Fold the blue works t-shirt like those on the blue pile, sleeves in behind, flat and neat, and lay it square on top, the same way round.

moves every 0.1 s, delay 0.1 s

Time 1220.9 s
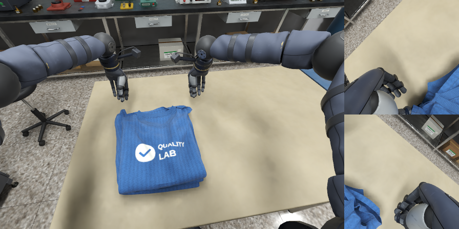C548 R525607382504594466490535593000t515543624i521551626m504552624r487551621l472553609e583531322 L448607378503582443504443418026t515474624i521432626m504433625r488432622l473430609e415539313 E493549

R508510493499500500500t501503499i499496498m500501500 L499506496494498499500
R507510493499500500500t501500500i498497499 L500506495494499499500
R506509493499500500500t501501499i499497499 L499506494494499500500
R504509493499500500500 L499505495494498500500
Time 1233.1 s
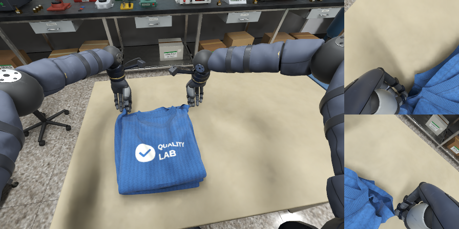C548 R523614375504593463490537592000t513550621i521549625m504552625r487547621l473549609e584534322 L452616370507571430508429430000t517449620i521443625m503453624r487453621l473451610e420546315 E493549

R507492501 L505501502
R507491501 L504501501
R506491501 L504501501
R505492500t507529482i497481490m501490495r500504500l500502500 L504501502
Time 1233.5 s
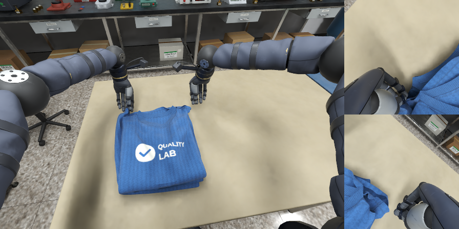C548 R526611375504593463490537592000t513550621i521549625m504552625r487547621l473549609e586532321 L454617371507571430508429430000t517449620i521443626m503453624r487453621l473451610e423547316 E493549

R504493500t505523486i499485492m500493496l500504500 L504501502
R504494500t504516491i499489495m500495498r500503500 L503501501
R503494500t503510494i501492497m499497499 L502501500
Rt503502498i504496499m500498500 L501500500
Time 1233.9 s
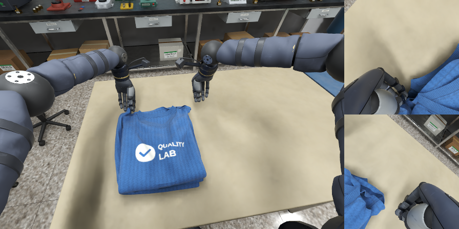C548 R528608375504593463490537592000t511549621i519551625m503553625r487551621l473552609e588531320 L456617372507571430508429430000t517449620i521443626m503453624r487453621l473451610e425547316 E493549

Rt500495501i500501501m500500501
Rt500495501
hold
hold
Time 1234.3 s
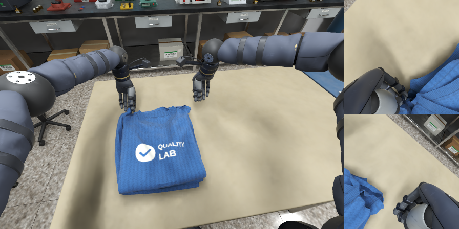C548 R529607375504593463490537592000t512547621i523550626m503553626r487551621l473553609e589531320 L456617372507571430508429430000t517449620i521443626m503453624r487453621l473451610e425547316 E493549

L500500500
hold
L501500500
L502500501
Rm501499499 L503501502
L504501502
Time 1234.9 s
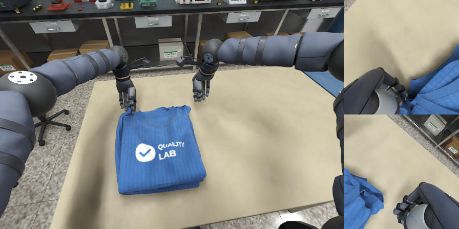C548 R529607375504593463490537592000t512546621i523550626m503554626r487551621l473553609e589531320 L457617372507571430507429430000t517449620i521443626m503453624r487453621l473451610e425548316 E493549

L504501502
L504501502
L505501501
L505501501
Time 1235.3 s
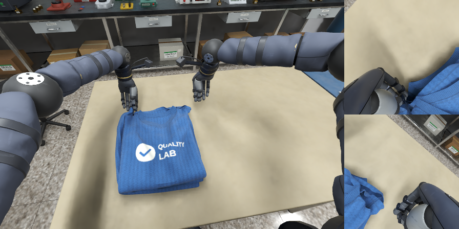C548 R529607375504593463490537592000t512546621i523550626m504553626r487551621l473553609e588531320 L459618373507571430507429430000t517449620i521443626m503453624r487453621l473451610e428549317 E493549

L505501502
L505501502
L505501501
Ri499500500m500498499 L505501501
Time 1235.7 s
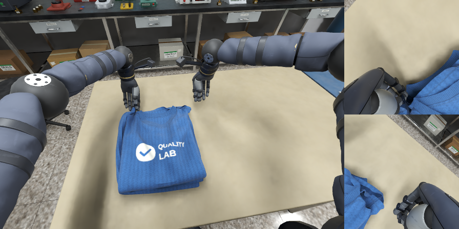C548 R529607375504593463490537592000t512546621i523550626m504553626r487551621l473553609e588531320 L461618373507571429508429430000t517448620i521443626m503453624r487453621l473451610e431550317 E493549

L504501501
Rt501500500 L503501500
L502500500
hold
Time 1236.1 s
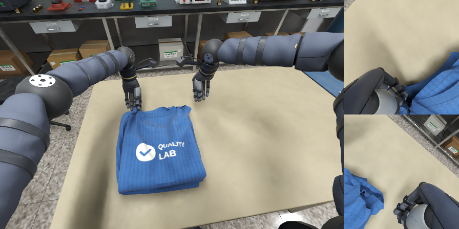C548 R529607375504593463490537592000t512545621i522550626m503553626r487551621l473553609e588531320 L463619374507571429508429430000t517448620i521443626m503453624r487453621l473451610e432550317 E493549

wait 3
Lt503480488i499519491m502505496r500497501l499497500
Lt500500499i500506497m501494500r499489501l499493500
L500499500t498520504i500493499m500485501r499484501l499482500
Rt501499500 Lt498526505i500491500m500481502r500481501
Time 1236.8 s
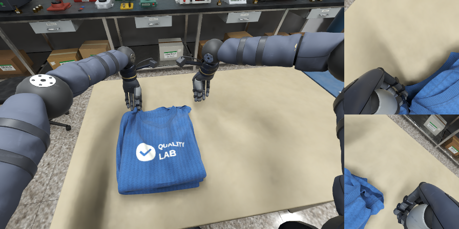C548 R529607375504593463490537592000t512545621i522550626m503553626r487551621l473553609e588531320 L463619374507571430508429430000t518449620i522442625m504451624r487447622l472447610e433550317 E493549

Lt497528504m501482501r501489499l500490500
Lt499514502r501494499l501494499
Lt500504500m501497500
Lt500498500
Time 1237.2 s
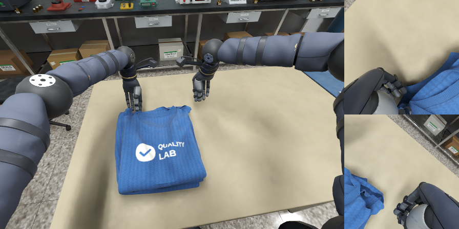C548 R529607375504593463490537592000t512545621i522550626m503553625r487551621l473553609e588531320 L463619374507571430507429430029t515476624i521434625m504432625r488433621l472432609e433550317 E493549

hold
hold
L500499501
hold
L500499500
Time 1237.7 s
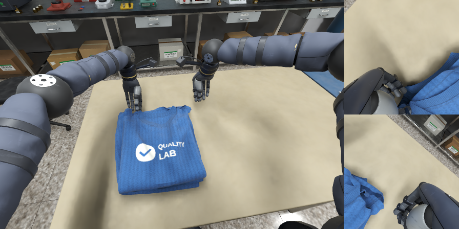C548 R529607375504593463490537592000t512545621i522550626m503553625r487551621l473553609e588531320 L463618374507571430508429430026t515474624i521433626m504432625r488432621l472430609e433550317 E493549

hold
L499498502
L499497504
L499497506
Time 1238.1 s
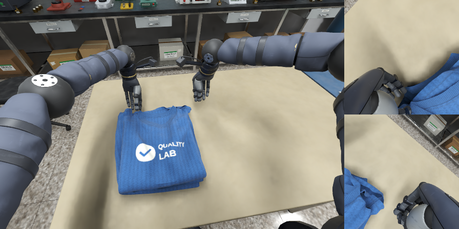C548 R529607375504593463490537592000t512545621i522550626m503553625r487551621l473553609e589531320 L463618375507571430507429430026t515474624i521433626m504432625r488432621l472430609e434550317 E493549

Ri501500500 L497496508
L497495508
L497495506
L497494504
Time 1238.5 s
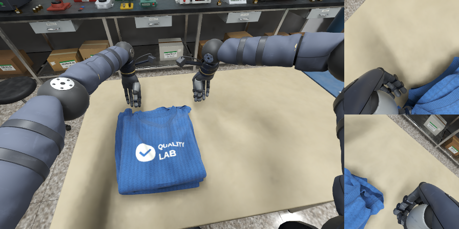C548 R529607375504593463490537592000t512545621i523550625m503553625r487551621l473553609e588531320 L461616378507571430508429430026t515474624i521433626m504432625r488432621l472430609e441553318 E493549

L496493502
Ri499500500 L495492502
L494491501e498496500
Rt501500501 L494492501e492495500
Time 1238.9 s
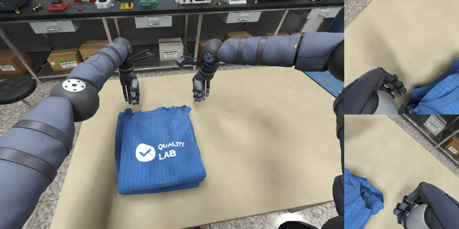C548 R529607375504593463490537592000t512545621i523550626m503553625r487551621l473553609e588531320 L460613379507571430507429430026t515474624i521433626m504432625r488432621l472430609e447554317 E493549

Re499498500 L493492500e488494500
L494492500
L493491500
L494494499
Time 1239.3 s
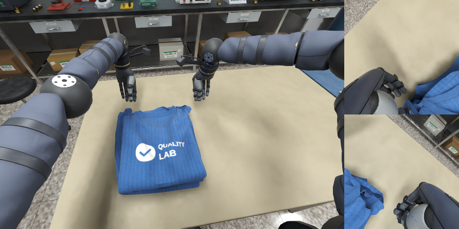C548 R529606375504593463490537592000t512545622i522550626m503553625r487551621l473553609e588530319 L457609379507571430507429430026t515474624i521433626m504432625r488432621l472430609e444551318 E493549

L494493499
hold
L499498499
Rt501500500
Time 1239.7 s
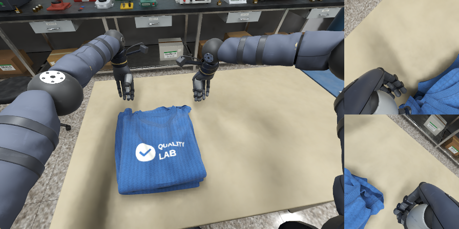C548 R529607375504593463490537592000t512545622i522550626m503553625r487551621l473553609e588530319 L455607379507571430507429430026t515474624i521433626m504432625r488432621l472430609e439549318 E493549

hold
Ri501500500
R500500499499501500500t501496501i500503501m500502500r500503501l499503501 L497499500501502500500
R500501499498502500500t501486501i501511502m500509500r500509501l499510501 L494498498503504499500
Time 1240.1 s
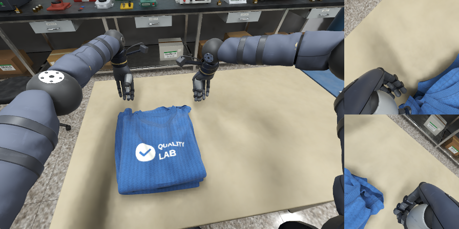C548 R529607375504593463490538592000t512545622i523550626m503553625r487551621l472553609e588530319 L455607379507571430507429430026t515474624i521433626m504432625r488432621l472430609e439548318 E493549

R500502500498503500500t501478501i502521502m500513500r500514500l500518500 L492497496504506499500
R499502500497503500500t501479501i500519501m501516500r500518500l500514500 L491496496505506499500
R499502500497503500500t501487501i499511498r500512499 L491496496505507499500
R500503500497503500500i498505498r500508500l501506500 L491496496505507499500
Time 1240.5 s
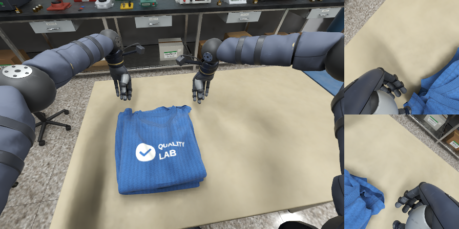C548 R529607375502591459494541591029t514524623i524569628m504567625r487567622l472569610e587531320 L451606378502575434500434425026t515474624i521433626m504432625r488432621l472430609e427544316 E493549

R501503500496503500500m500502500 L492497494505507498500
R500503500496503501500 L491496494505508498500
R500503500496504501500t501501501i499500499 L489496494506509499500
R500503499496504500500 L489497493506509499500e477490490
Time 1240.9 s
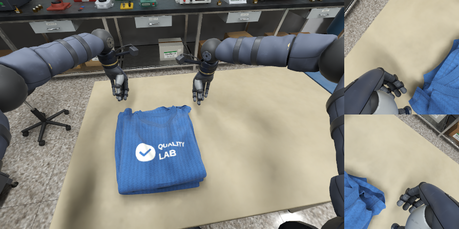C548 R529609375499589454498546589035t514521624i522571626m504571625r487572622l473574610e586532321 L447604376496580440489440421026t515474624i521433626m504432625r488432621l472430609e416541313 E493549

R500503500496504500500 L489498493506509499500
R501503500496504500500 L489498493506509498500
R501503500496504500500 L489498492506509498500
R500503500496504500500 L488497492507509499500
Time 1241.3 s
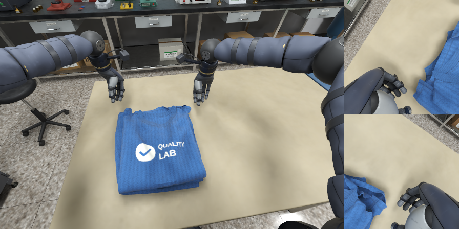C548 R529610375496585448504552585034t515522625i521571625m504571625r487572622l473574609e584534322 L442604373490586449476448418026t515474624i521433626m504432625r488432621l472430609e405538309 E493549

R500504499495504500500 L488498491507509499500
R500504500495504500500 L488499491506510498500
R500503500496504501500 L488499491506510498500
R500503500496504501500 L488499490507510498500
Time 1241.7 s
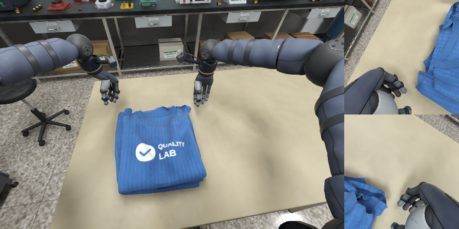C548 R529612375492581443509558581034t515522625i521571625m504571625r487572622l473574609e582536323 L436603370485591460463458417026t515474624i521433626m504432625r488432621l472430609e395537302 E493549

R501503500496504500500 L488499490507510498500
R500503499496504500500 L488499490506511498500
R500504499496504500500 L488500489505511496500
R501504500496504500500 L487501489504511495500
